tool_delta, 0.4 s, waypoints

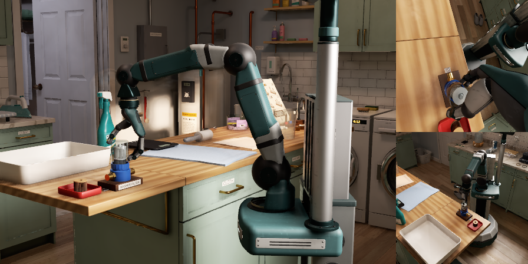R -248 302 1658, -59 80 4, 80 60 -6, 69, tips 15 5 124, 22 88 125, 4 89 125. Base. Camera 425, 0 15 99, 100 0 0

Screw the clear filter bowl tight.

R500501500500489486516t500490500i499510500m500509500 B500500500
